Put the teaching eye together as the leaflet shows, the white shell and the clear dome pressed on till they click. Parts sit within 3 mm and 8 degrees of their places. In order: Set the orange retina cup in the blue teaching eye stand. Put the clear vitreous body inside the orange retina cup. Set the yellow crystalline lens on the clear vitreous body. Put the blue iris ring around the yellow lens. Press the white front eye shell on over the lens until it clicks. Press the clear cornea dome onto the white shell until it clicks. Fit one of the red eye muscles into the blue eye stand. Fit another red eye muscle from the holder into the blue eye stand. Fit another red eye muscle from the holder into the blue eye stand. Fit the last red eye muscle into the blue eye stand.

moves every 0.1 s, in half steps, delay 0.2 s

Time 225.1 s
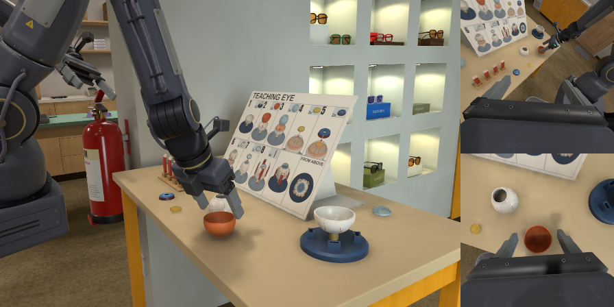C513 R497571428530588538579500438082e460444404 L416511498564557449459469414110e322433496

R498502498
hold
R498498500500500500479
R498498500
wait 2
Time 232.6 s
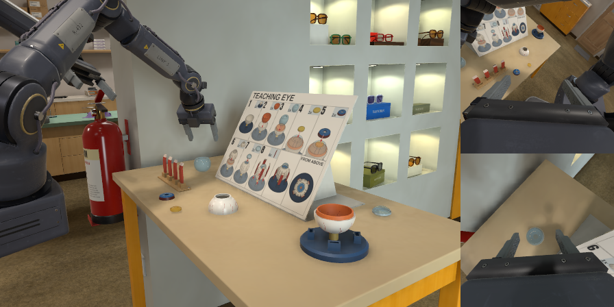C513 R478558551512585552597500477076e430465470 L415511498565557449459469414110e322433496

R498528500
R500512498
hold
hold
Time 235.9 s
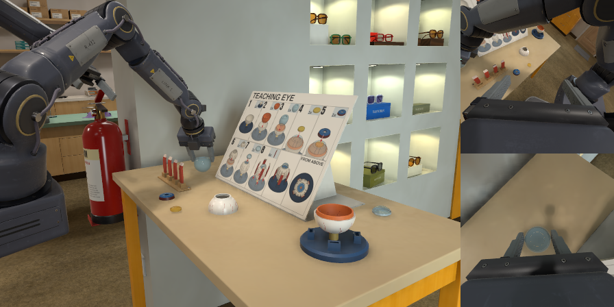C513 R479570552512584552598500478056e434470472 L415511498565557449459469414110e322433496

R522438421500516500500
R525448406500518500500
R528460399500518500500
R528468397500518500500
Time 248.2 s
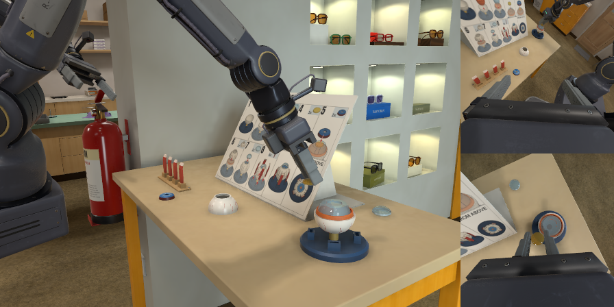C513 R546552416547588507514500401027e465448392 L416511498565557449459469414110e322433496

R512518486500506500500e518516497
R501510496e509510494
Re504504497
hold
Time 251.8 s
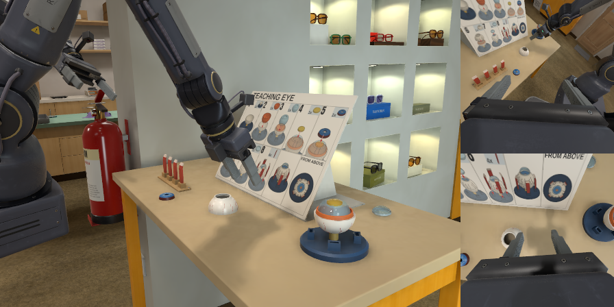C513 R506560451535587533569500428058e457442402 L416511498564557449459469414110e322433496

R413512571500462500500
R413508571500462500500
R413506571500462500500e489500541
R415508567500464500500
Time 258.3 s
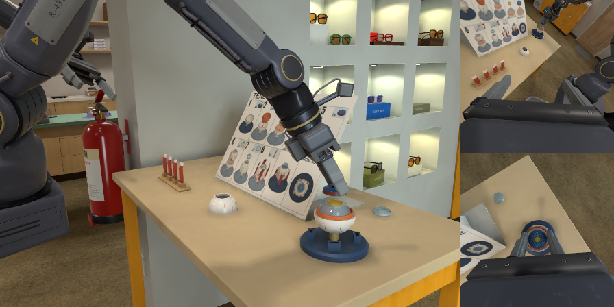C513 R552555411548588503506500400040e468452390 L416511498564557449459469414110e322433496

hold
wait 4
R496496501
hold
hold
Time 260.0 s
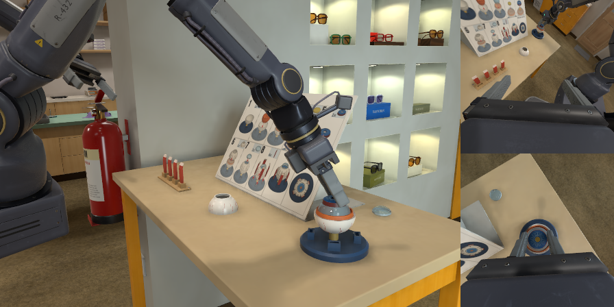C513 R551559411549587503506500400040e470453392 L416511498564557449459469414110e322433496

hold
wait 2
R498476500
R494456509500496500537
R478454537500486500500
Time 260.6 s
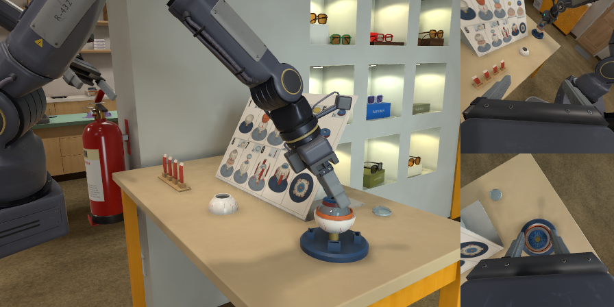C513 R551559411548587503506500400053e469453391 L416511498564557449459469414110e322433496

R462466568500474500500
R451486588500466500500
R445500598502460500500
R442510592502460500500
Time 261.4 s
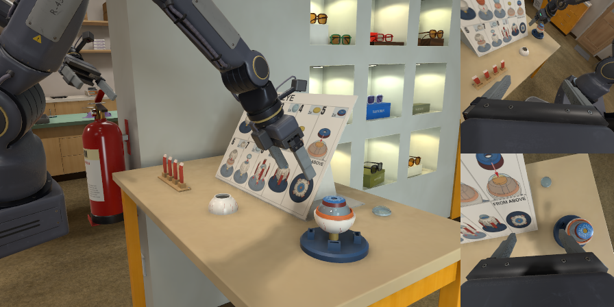C513 R533554441544587523548499412090e464448393 L416511498564557449459469414110e322433496

R411526557500462500500e500496520
R404530552500462500500e501498526
R407532548500464500500e499496541
R420534539500470502500
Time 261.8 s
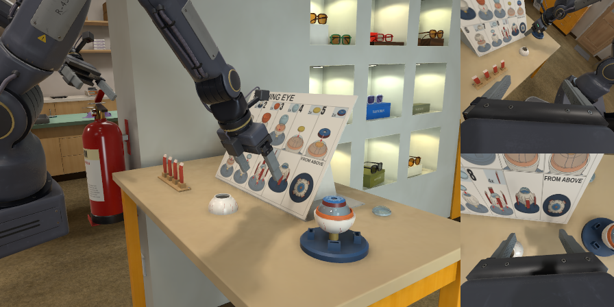C513 R515559455535587535571499430090e463446398 L415511498565557449459469414110e322433496

R436536530500476502500e498502565
R459530520502486500500e497504562
R479522510502494500500e500506547
R492512501500498500500e502504524
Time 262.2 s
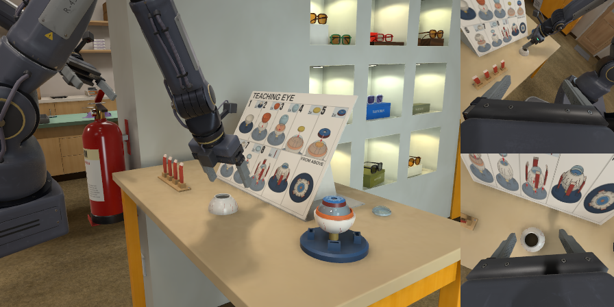C513 R499567463527587542584500446090e462446411 L415511498564557449459469414110e322433496

Re501502506
hold
hold
hold
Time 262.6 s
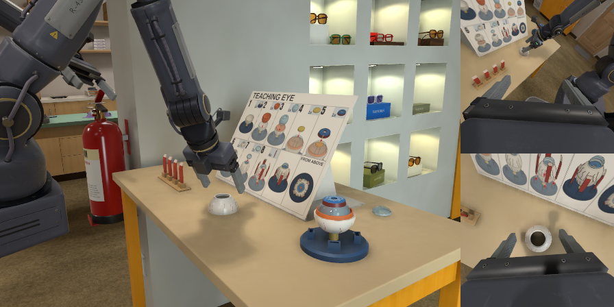C513 R498569464526587542585500447090e463447414 L415511498565557449459469414110e322433496

R500514500
R500530500
R498540500
R498540500500500498500
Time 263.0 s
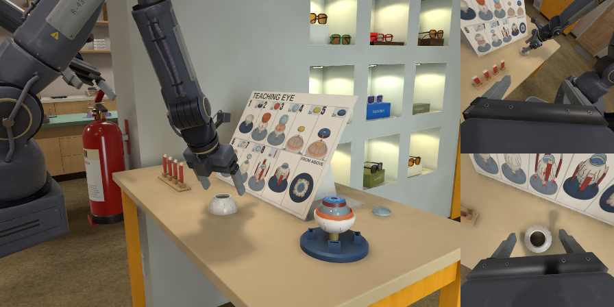C513 R498573464526587542585500447090e464449418 L415511498565557449459469414110e322433496

R498532500
R500518500
R500508498
hold
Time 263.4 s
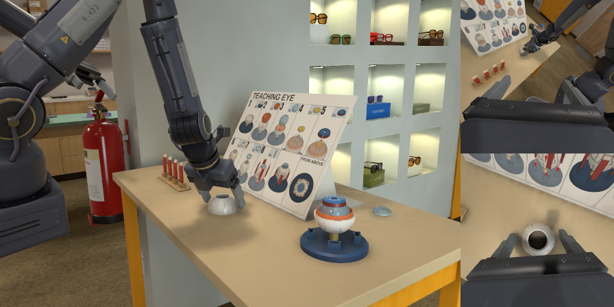C513 R498580464527587542585500447090e466453427 L415511498565557449459469414110e322433496

hold
R498498498500500500467
hold
hold
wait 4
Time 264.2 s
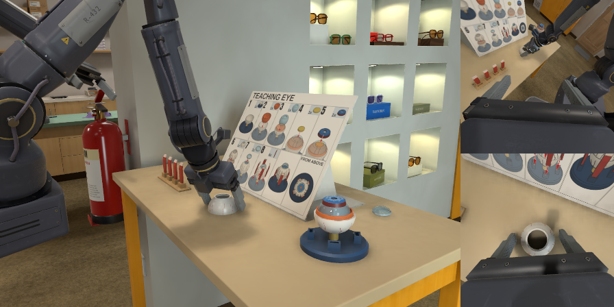C513 R498580464527587542585500447090e466454428 L415511498565557449459469414110e322433496

hold
hold
hold
R505480493500504500500
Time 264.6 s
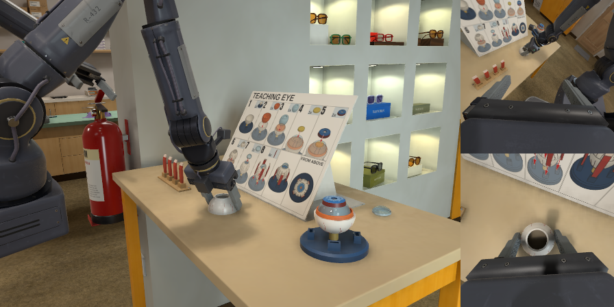C513 R498580464527587542585500447070e466454428 L415511498565557449459469414110e322433496

R516462485500508500500
R534450465500518500500
R553446447500528500500
R568446437500534500500
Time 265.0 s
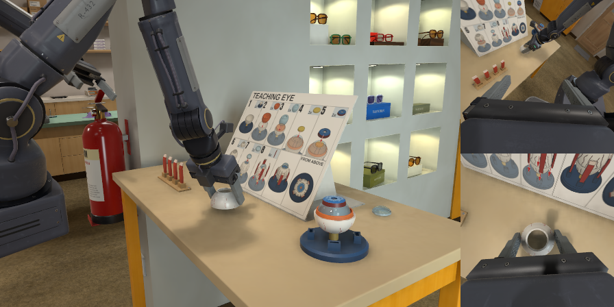C513 R502574460530587540581500441070e464449420 L415511498565557449459469414110e322433496

R571450432500536500500
R572452430500536500500
R574452427500538500500
R574454427500538500500
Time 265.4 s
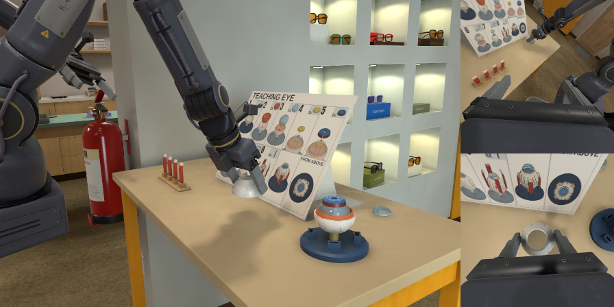C513 R517562446539587531563500422070e463446399 L415511498565557449459469414110e322433496

R576454427500538498500
R574460425500538498500e493498485
R572464426500538500500e499500492
R571470424500538500500
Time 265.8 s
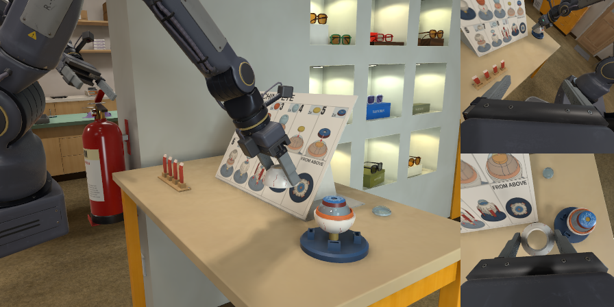C513 R534553430546587518538500407070e461446391 L416511498565557449459469414110e322433496

R568480428500536498500
R555498437500532498500
R540514450500524498500
R521522470500512498500
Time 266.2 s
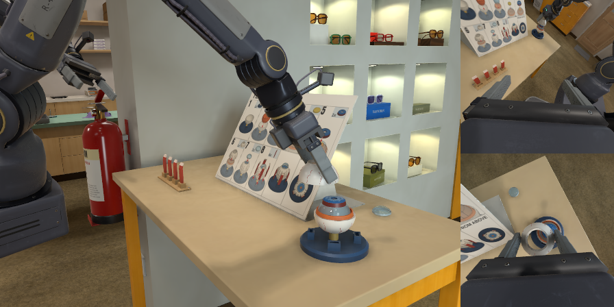C513 R548550415549587506512500401070e464448390 L416511498565557449459469414110e322433496

R506520487500504500500
R499512494
hold
hold
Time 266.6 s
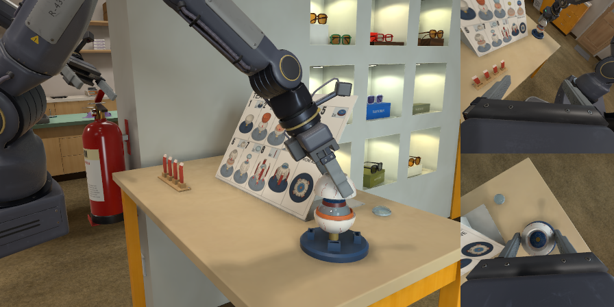C513 R552554411549587503506500400070e467451391 L416511498564557449459469414110e322433496

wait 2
R496516501
R496534501
R498538500
R498532502
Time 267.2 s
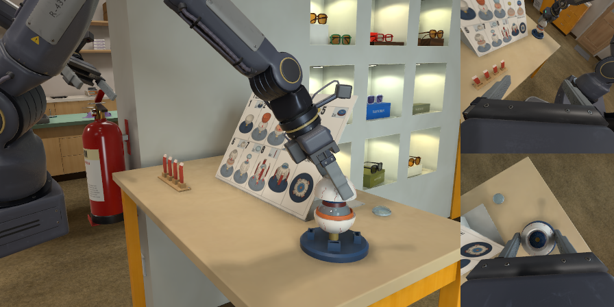C513 R551557411549587503506500400070e469453392 L415511498565557449459469414110e322433496

R498524500
R498516500
R496512501
R496518501
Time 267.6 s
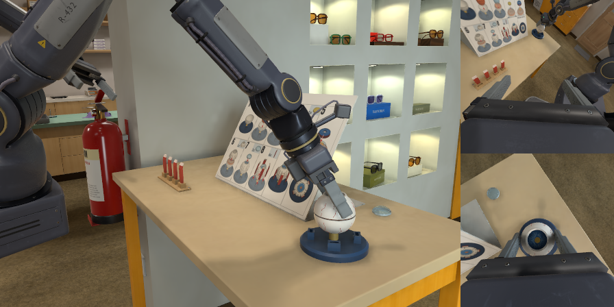C513 R552563411550587503506500400070e472455394 L416511498565557449459469414110e322433496

R496522499
R496524501
hold
hold
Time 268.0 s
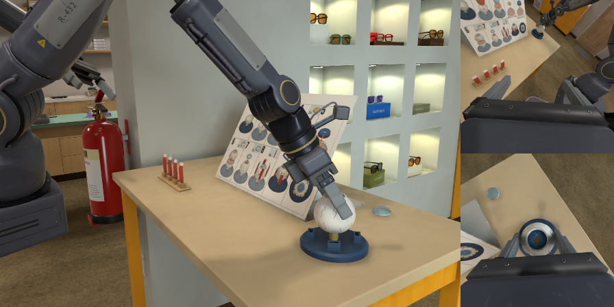C513 R552564411551586503506500400070e472455394 L415511498565557449459469414110e322433496

R498514500
R496506501
R496500501
R496496501
R498494500
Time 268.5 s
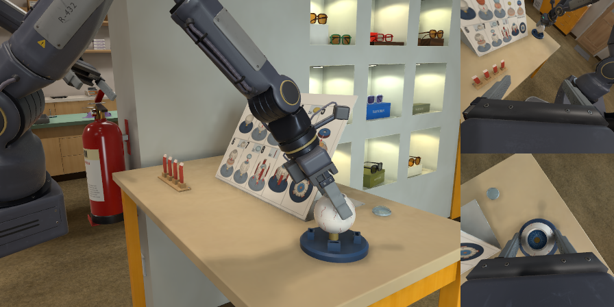C513 R552564411550586503506500400070e472455394 L416511498564557449459469414110e322433496

hold
hold
hold
R498496500
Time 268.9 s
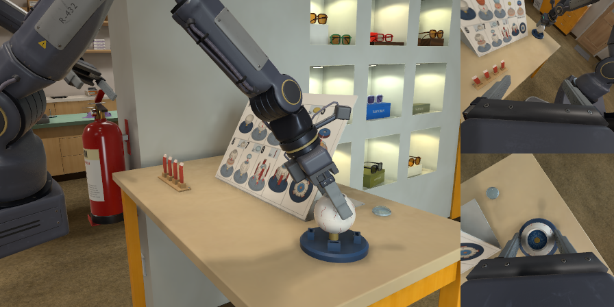C513 R552564411549587503506500400070e472455393 L416511498564557449459469414110e322433496

R498496500500500500514
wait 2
R496498501
R496500499
hold
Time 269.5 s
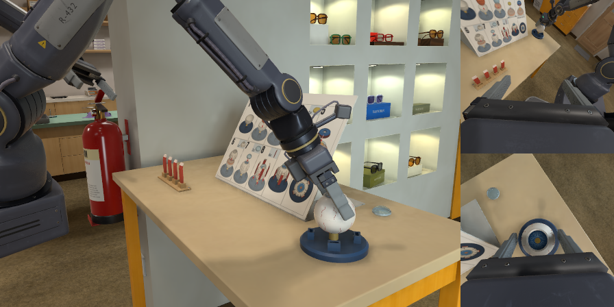C513 R552563411549587503506500400084e472455393 L416511498565557449459469414110e322433496

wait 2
R498478498
R500458500500500498472
R516444507502494498500
R535450516502488498500
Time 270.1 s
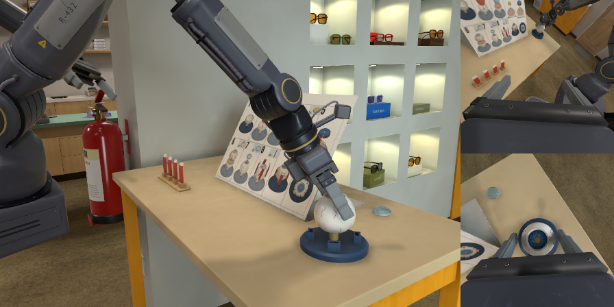C513 R552561411550587503506500400084e470453392 L416511498564557449459469414110e322433496

R563482523501482496500
R581518534502474491500
R588536545504470491500
R583538554504468489500
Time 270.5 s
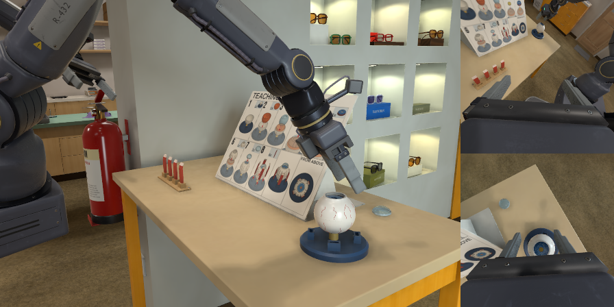C513 R562554415551586509517500401056e475460387 L415511498565557449459469414110e322433496

R572536568504468489500
R562532580504466489500
R551528588504466489500
R539528588504468489500
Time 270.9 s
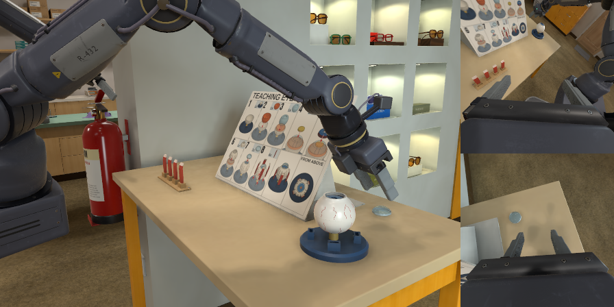C513 R579562428553582524539501408056e486481386 L416511498565557449459469414110e322433496

R527528578504474491500
R519530560503480493500
R510526535501488494500
R503520516501494496500
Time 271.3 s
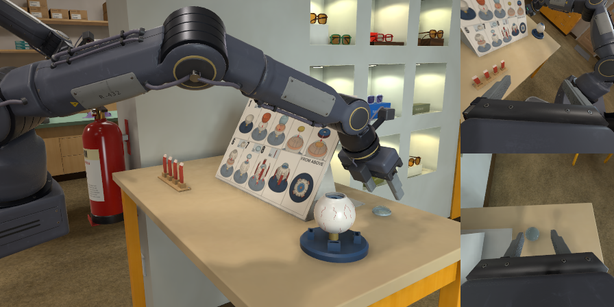C513 R587569445551578537558501419056e492498391 L416511498564557449459469414110e322433496

R499508504
hold
hold
hold
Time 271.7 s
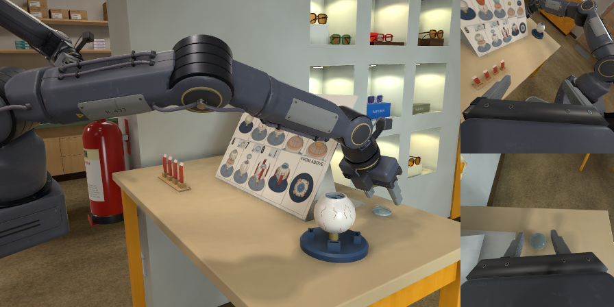C513 R589573448551576540562500421056e493502392 L416511498564557449459469414110e322433496

hold
R496512501
R494526499
R496528499
R496518499
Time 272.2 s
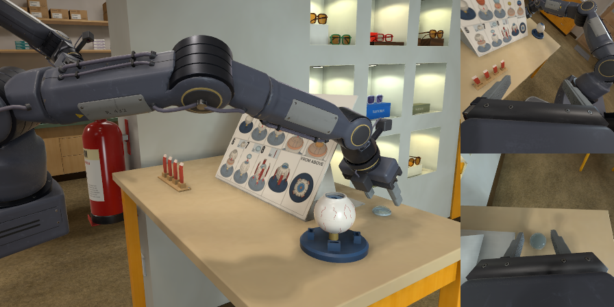C513 R588575449551576540562500421056e493504392 L416511498564557449459469414110e322433496

R498508500
hold
hold
R496496499500500500471
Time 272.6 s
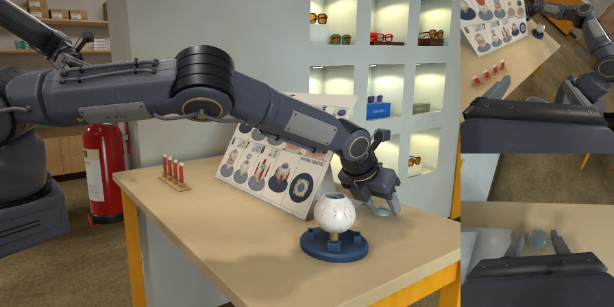C513 R588579448551576540562500421056e493506393 L416511498564557449459469414110e322433496

hold
hold
R498498500
hold
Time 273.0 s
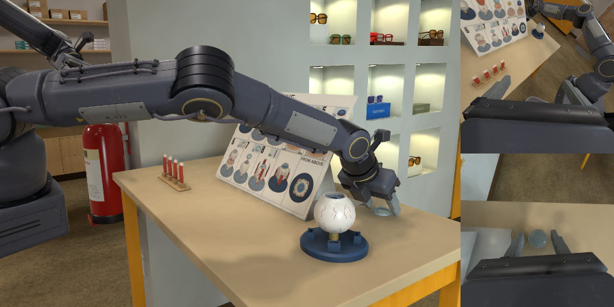C513 R588579448551576540562500421052e493505392 L416511498564557449459469414110e322433496

hold
hold
hold
R495478495
R492458487
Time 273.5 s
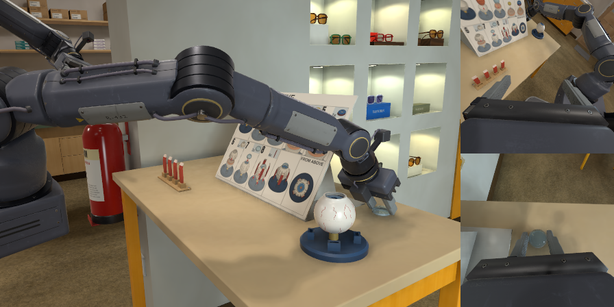C513 R588579448551576540562500421039e493506392 L416511498564557449459469414110e322433496

R481444465
R467440445
R460436428
R453440423
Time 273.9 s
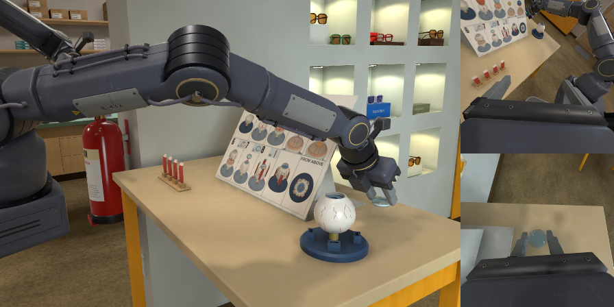C513 R585569441551576540561500421039e490495384 L416511498564557449459469414110e322433496

R445444425
R439442432
R434438441
R430438450
